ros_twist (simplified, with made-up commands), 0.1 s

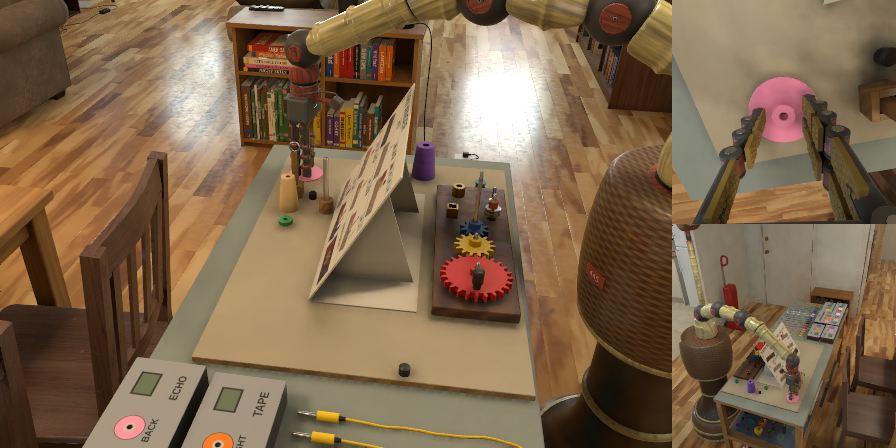R 688 -497 41, 0 0 -100, 50 87 0, 40. Base. Camera 886 885 751, -16 -83 -53, -98 19 0

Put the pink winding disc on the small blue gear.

twist: {linear: {x: -0.005, y: 0.004, z: -0.004}, angular: {x: 0.00, y: 0.00, z: 0.00}}
gripper: {position: 0.040}
cmd_vel: {linear: {x: 0.000, y: 0.000}, angular: {z: 0.00}}
